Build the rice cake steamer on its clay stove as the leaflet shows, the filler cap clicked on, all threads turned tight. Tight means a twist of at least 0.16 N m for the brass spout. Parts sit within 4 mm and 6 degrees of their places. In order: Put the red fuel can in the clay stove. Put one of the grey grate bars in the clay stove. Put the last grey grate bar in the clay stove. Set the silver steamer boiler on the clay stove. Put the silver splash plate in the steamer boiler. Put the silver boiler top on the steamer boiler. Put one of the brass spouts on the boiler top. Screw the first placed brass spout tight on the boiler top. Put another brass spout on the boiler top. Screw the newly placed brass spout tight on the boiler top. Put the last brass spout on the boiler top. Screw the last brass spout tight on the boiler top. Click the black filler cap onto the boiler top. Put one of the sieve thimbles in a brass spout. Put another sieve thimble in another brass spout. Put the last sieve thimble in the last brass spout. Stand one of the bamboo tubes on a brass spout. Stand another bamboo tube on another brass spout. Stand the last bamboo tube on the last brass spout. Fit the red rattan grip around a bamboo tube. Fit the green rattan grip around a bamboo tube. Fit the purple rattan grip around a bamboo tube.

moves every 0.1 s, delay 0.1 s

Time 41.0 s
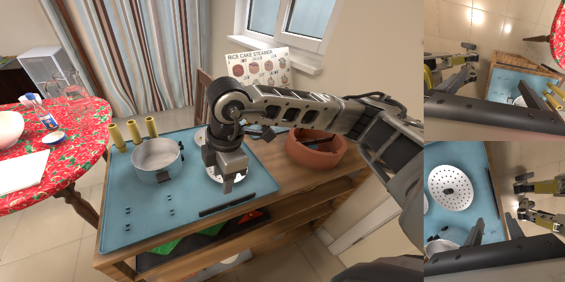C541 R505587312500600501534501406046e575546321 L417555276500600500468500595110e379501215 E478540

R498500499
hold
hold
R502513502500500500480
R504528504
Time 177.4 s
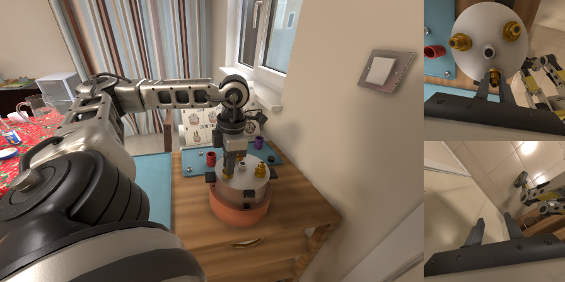C533 R595576164500600500403500524044e547530111 L511581340500600500516500401020e440532344 E555533

hold
hold
L500500500500500500520
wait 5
L500500500500486500500
L500500500500463500500
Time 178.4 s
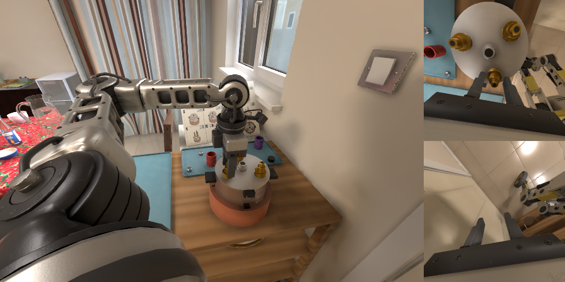C533 R595576164500600500403500524044e547530111 L512581340500600500516500401040e440532344 E555533

L499501500500447500500
L499501500500441500500
L500500500500441500500
L501500500500441500500
L501500500500441500500
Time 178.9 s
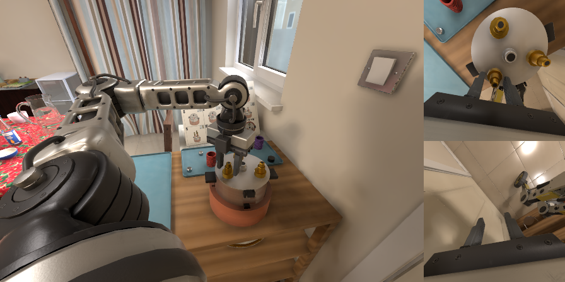C533 R595576164500600500403500524044e547530111 L511581340500600500587500451040e440532344 E555533

L500500500500441500500
L500500500500441500500e500498499
L500500500500441500500
L500500500500441500500
L499500500500441500500
